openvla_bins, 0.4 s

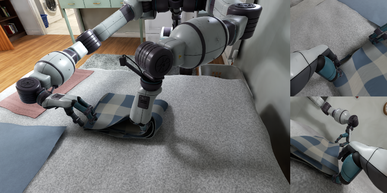R -249 101 684, 53 77 35, 78 -29 -55, 66, tips 22 14 153, 30 101 154, 6 102 155. L -6 77 616, 9 35 93, 25 -91 32, 1, tips 23 -46 152, 30 -67 154, 6 -68 153. Camera 544, -5 -77 -63

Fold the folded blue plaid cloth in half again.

128 128 127 128 128 128 143 128 128 128 128 128 128 128 128 128 129 130 129 127 129 127 0 128 128 128 128 128 128 128 128 128
